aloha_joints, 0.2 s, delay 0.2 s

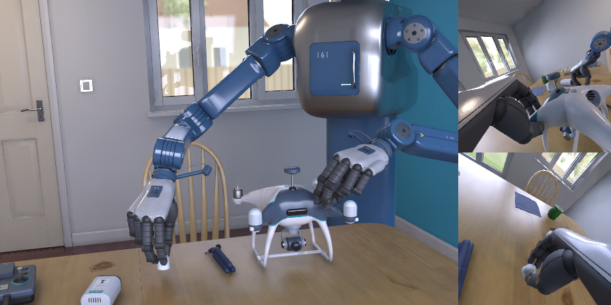R joints 47 28 -54 72 39 -53 19, 898 -192 798, 1 -1 -100, 96 29 1, 21, tips 21 44 177, 34 87 178, 9 86 178, -14 57 91, -31 56 83. L joints 3 42 -26 126 9 -44 52, 656 167 921, 39 -36 -85, -90 4 -43, 26, tips 21 -42 176, 34 -92 178, 9 -86 178, -14 -60 82, -31 -58 74. Torso joints 449. Camera 1795 621 1283, -82 -54 -18, -54 84 -4
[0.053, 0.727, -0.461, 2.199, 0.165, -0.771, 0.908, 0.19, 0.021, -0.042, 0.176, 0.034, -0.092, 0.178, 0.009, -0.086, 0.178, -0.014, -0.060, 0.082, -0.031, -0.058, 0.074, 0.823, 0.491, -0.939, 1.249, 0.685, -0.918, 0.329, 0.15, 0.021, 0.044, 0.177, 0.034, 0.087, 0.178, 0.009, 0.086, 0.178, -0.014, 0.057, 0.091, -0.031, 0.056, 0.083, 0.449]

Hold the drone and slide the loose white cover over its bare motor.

[0.053, 0.724, -0.464, 2.194, 0.163, -0.770, 0.906, 0.09, 0.021, -0.046, 0.175, 0.034, -0.088, 0.177, 0.009, -0.084, 0.177, -0.015, -0.060, 0.082, -0.030, -0.058, 0.075, 0.837, 0.502, -0.929, 1.280, 0.695, -0.955, 0.333, 0.13, 0.021, 0.047, 0.176, 0.034, 0.086, 0.177, 0.009, 0.085, 0.178, -0.014, 0.058, 0.092, -0.030, 0.056, 0.083, 0.449]
